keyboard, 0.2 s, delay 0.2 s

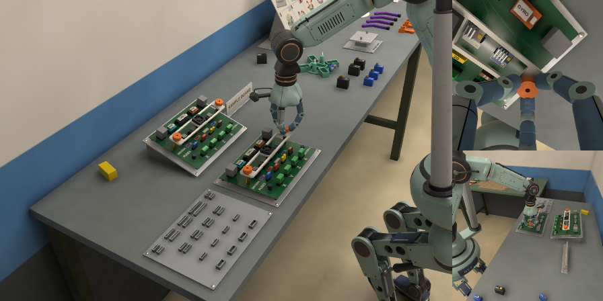R 130 752 1143, 0 100 0, 36 0 93, 17, tips 0 -17 146, 15 8 146, -15 8 146. Base. Camera 820, -3 59 81, 100 6 0

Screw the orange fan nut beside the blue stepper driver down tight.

> d1 s1 e18 x3
